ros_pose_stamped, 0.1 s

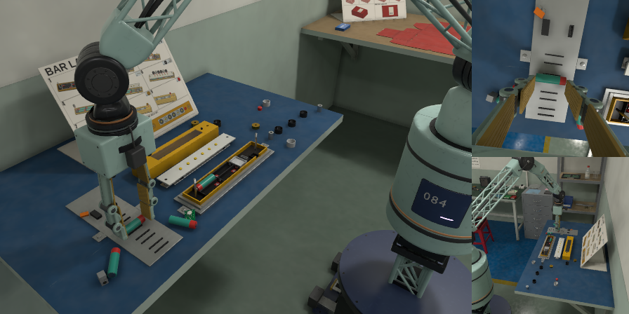R 717 -531 822, 1 0 -100, -100 1 -1, 64. Base. Camera 1061 3 1408, -66 -49 -58, -60 80 0
pose: {position: {x: 0.7169, y: -0.5306, z: 0.8222}, orientation: {x: -0.705, y: 0.709, z: -0.001, w: 0.003}}
gripper: {position: 0.0644}
base: {forward: 0.0000, left: 0.0000, turn_left: 0.000}

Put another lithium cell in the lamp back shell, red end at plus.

pose: {position: {x: 0.7170, y: -0.5306, z: 0.8223}, orientation: {x: -0.705, y: 0.709, z: -0.001, w: 0.003}}
gripper: {position: 0.0559}
base: {forward: 0.0000, left: 0.0001, turn_left: 0.000}
